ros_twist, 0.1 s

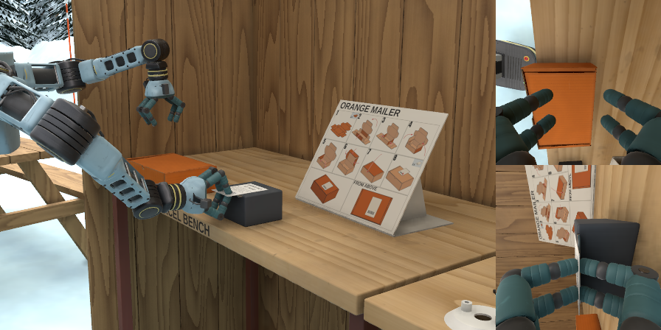R 585 -246 934, 97 22 -7, -7 -1 -100, 0, tips 19 -6 108, 19 6 108, -19 6 107, -19 -6 107. L 540 247 1040, 7 2 -100, 97 25 7, 57, tips 19 36 119, 19 -37 119, -19 -37 119, -19 37 119. Base. Camera 126 -1557 1289, 35 91 -20, 93 -36 0

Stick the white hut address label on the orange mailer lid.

right_twist: {linear: {x: -0.050, y: -0.008, z: 0.020}, angular: {x: 0.00, y: 0.00, z: 0.00}}
right_gripper: {position: 0.001}
right_thumb: {thumb_x: 0.000, thumb_y: 0.000, thumb_z: 0.000}
right_index: {index_x: 0.000, index_y: 0.000, index_z: 0.000}
right_middle: {middle_x: 0.000, middle_y: 0.000, middle_z: 0.000}
right_ring: {ring_x: 0.000, ring_y: 0.000, ring_z: 0.000}
left_twist: {linear: {x: 0.000, y: 0.000, z: 0.000}, angular: {x: 0.00, y: 0.00, z: 0.00}}
left_gripper: {position: 0.057}
left_thumb: {thumb_x: 0.000, thumb_y: 0.000, thumb_z: 0.000}
left_index: {index_x: 0.000, index_y: 0.000, index_z: 0.000}
left_middle: {middle_x: 0.000, middle_y: 0.000, middle_z: 0.000}
left_ring: {ring_x: 0.000, ring_y: 0.000, ring_z: 0.000}
cmd_vel: {linear: {x: 0.000, y: 0.000}, angular: {z: 0.00}}
